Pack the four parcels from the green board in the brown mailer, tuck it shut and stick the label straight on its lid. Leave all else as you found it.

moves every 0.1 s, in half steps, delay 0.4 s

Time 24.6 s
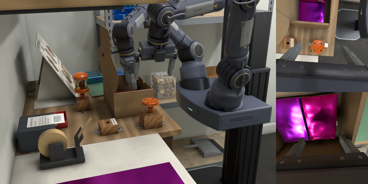C521 R491604549511599503472500596095e511530619 L512579494491594533596500527110e588513506

R483476562502536501500
R481484568502536504500
R481490570502536504500
R480496572502536501500
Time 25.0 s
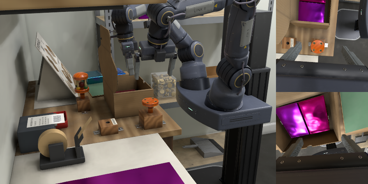C521 R490590554510599502489499599106e515526624 L512579494491594533596500527110e588513506

R479498574502536501500
R480502572500536503500
R481504570502536504500
R482506573502536504500
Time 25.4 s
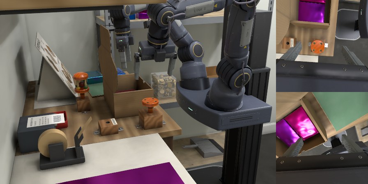C521 R485587569508600500517498598106e520521634 L512579494491594533596500527110e588513506

R480508572500536503500
R481510570502536501500
R481510568503536502500
R481510568502534504500
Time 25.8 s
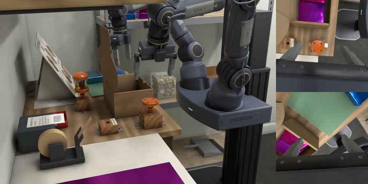C521 R481588584506600499544498590106e526518644 L512579494491594533596500527110e588513506

R480510569502536504500
R481510570500536503500
R481510568500536503500
R482510566503536502500
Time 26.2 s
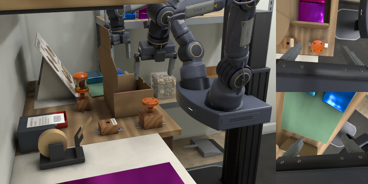C521 R476590599504600499566498575106e531516650 L512579494491594533596500527110e588513506

R482510566503536502500
R484508563500532503500
R487504552500526503500
R492502531502516501500
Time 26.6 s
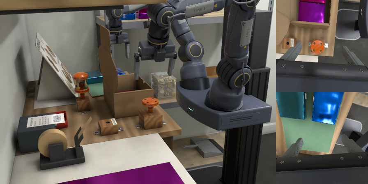C521 R472593614502600499584499554106e535515655 L512579494491594533596500527110e588513506

hold
hold
hold
hold
